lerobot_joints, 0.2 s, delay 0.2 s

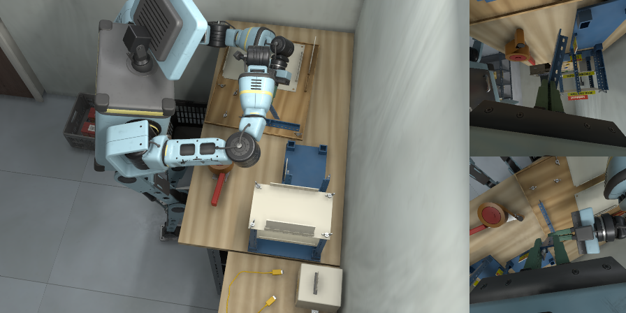R joints 115 16 -77 94 -79 95 -71, 435 7 307, 4 15 -99, 47 87 15, 22. L joints 70 20 -43 82 -74 86 98, 478 11 199, -32 -81 -49, 81 -50 30, 3. Torso joints 485. Base. Camera 298 -1035 1778, 2 46 -89, 100 -8 -2
{"right_j1.pos": 115.4, "right_j2.pos": 15.6, "right_j3.pos": -77.4, "right_j4.pos": 94.2, "right_j5.pos": -79.5, "right_j6.pos": 95.3, "right_j7.pos": -70.7, "right_grip.pos": 20, "left_j1.pos": 70.4, "left_j2.pos": 20.4, "left_j3.pos": -43.5, "left_j4.pos": 82.2, "left_j5.pos": -74.0, "left_j6.pos": 86.0, "left_j7.pos": 98.3, "left_grip.pos": 2, "t1.pos": 484.7, "forward.pos": 0.0, "left.pos": 0.0, "turn_left.pos": 0.0}

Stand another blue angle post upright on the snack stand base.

{"right_j1.pos": 115.4, "right_j2.pos": 15.6, "right_j3.pos": -77.4, "right_j4.pos": 94.2, "right_j5.pos": -79.5, "right_j6.pos": 95.2, "right_j7.pos": -70.7, "right_grip.pos": 0, "left_j1.pos": 70.4, "left_j2.pos": 20.4, "left_j3.pos": -43.5, "left_j4.pos": 82.2, "left_j5.pos": -74.0, "left_j6.pos": 85.9, "left_j7.pos": 98.3, "left_grip.pos": 15, "t1.pos": 484.8, "forward.pos": 0.1, "left.pos": -0.2, "turn_left.pos": 0.0}
